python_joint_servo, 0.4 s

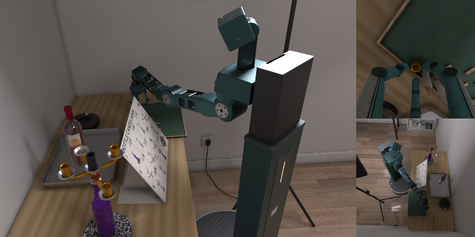R joints 1 71 36 -16 -68 -155, 746 -43 64, 3 -1 -100, -91 42 -3, 36, tips 0 -27 152, 22 13 152, -23 13 152. Torso joints 436. Base. Camera -511 856 901, 61 -59 -52, -70 -71 -2
arm.servo_j([0.021, 1.240, 0.620, -0.285, -1.189, -2.713])
arm.gripper.move(0.036)
arm.move_thumb(0.000, -0.027, 0.152)
arm.move_index(0.022, 0.013, 0.152)
arm.move_middle(-0.023, 0.013, 0.152)
torso.move(0.436)
base.move(0.000, 0.000, 0.000)

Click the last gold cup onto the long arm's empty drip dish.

arm.servo_j([0.021, 1.205, 0.593, -0.293, -1.128, -2.693])
arm.gripper.move(0.026)
arm.move_thumb(0.000, -0.022, 0.152)
arm.move_index(0.018, 0.011, 0.152)
arm.move_middle(-0.019, 0.010, 0.152)
